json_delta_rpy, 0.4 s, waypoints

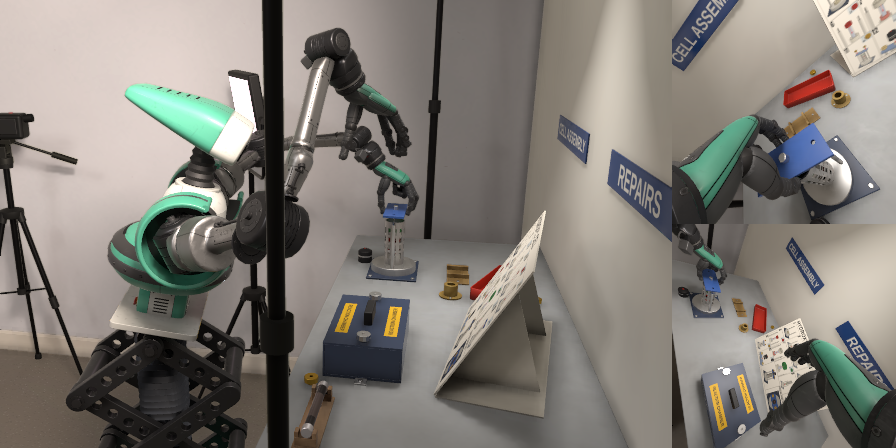R 434 -244 423, 0 -1 -100, 91 42 0, 96, tips 15 -12 123, 21 106 124, 4 106 125, -13 107 122, -28 104 102. L 585 236 179, 5 3 -100, -97 26 -4, 53, tips 15 -11 125, 24 -79 125, 7 -79 126, -10 -42 58, -22 -41 53. Base. Camera 253 -1455 629, 9 96 -28, 100 -9 1

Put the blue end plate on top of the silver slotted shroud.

{"right": {"position": {"x": 0.1, "y": -0.5, "z": -0.1}}, "left": {"position": {"x": -0.3, "y": 0.3, "z": -8.4}, "rotation": {"roll": 0.0, "pitch": 0.2, "yaw": 0.0}, "grip": 0.40, "thumb": {"thumb_x": 1.0, "thumb_y": -7.0, "thumb_z": -1.0}, "index": {"index_x": -0.5, "index_y": 3.2, "index_z": -0.6}, "middle": {"middle_x": -0.1, "middle_y": 3.3, "middle_z": -0.6}, "ring": {"ring_x": -0.3, "ring_y": 0.6, "ring_z": 0.7}, "little": {"little_x": 0.3, "little_y": 0.0, "little_z": -0.1}}, "base": {"forward": -0.1, "left": 0.0, "turn_left": 0.0}}
